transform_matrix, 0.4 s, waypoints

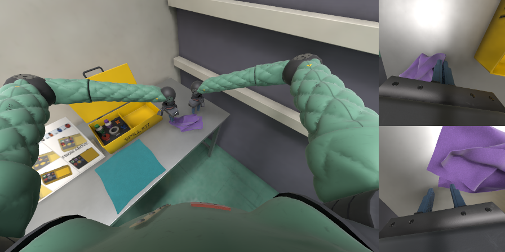R 823 -118 48, 0 1 -100, -57 82 1, 39. L 709 60 97, 0 0 -100, 78 62 0, 2. Base. Head -5 52. Camera 142 -7 751, 61 -6 -79, -9 -100 0
right matrix: -0.824 -0.567 -0.004 0.823 -0.567 0.824 0.015 -0.118 -0.005 0.014 -1.000 0.048; gripper: 0.039
left matrix: -0.620 0.784 -0.003 0.709 0.784 0.620 0.000 0.060 0.002 -0.003 -1.000 0.097; gripper: 0.002
base: 0.000 0.000 0.000
head: -0.090 0.905

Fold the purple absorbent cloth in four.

right matrix: -0.952 -0.306 -0.002 0.824 -0.306 0.952 0.017 -0.121 -0.003 0.017 -1.000 0.037
left matrix: -0.619 0.785 -0.004 0.709 0.785 0.619 -0.001 0.061 0.001 -0.004 -1.000 0.097; gripper: 0.000
